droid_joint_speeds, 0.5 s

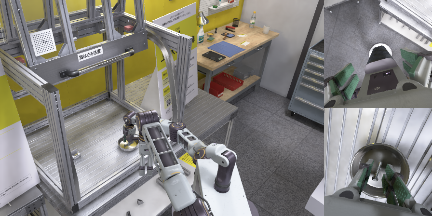R joints 48 71 -51 41 -99 73 -80, 485 -846 50, 7 -8 -99, -72 68 -11, 34. L joints 154 15 -103 86 -29 101 -110, 351 -43 624, 0 0 -100, 0 -100 0, 112. Torso joints 345. Camera 353 877 1555, -5 -82 -57, -100 2 5

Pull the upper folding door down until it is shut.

[-0.09, 0.44, 0.03, 0.68, 0.10, 0.06, 0.36, 0.35, 0.00, 0.00, 0.00, 0.00, 0.00, 0.00, 0.00, 0.00, 0.000]
